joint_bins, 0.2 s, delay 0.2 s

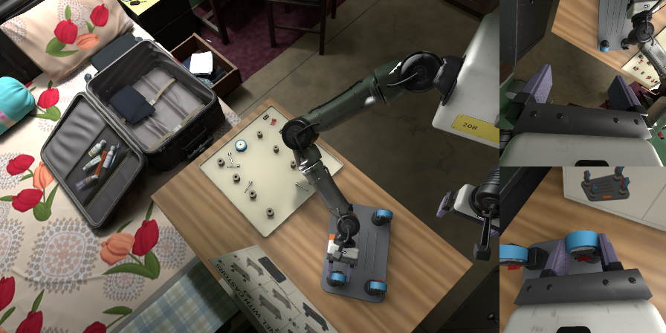R joints 46 48 -89 101 -18 -40 -87, 544 -216 71, 83 22 -51, 26 -97 0, 49. L joints 106 16 -83 114 109 -94 100, 369 -18 465, 0 0 -100, 0 -100 0, 94. Torso joints 462. Base. Camera 753 -222 1299, -31 -33 -89, -48 87 -15

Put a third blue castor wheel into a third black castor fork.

132 128 122 128 127 127 133 165 128 128 128 128 128 128 128 255 128 128 128 128
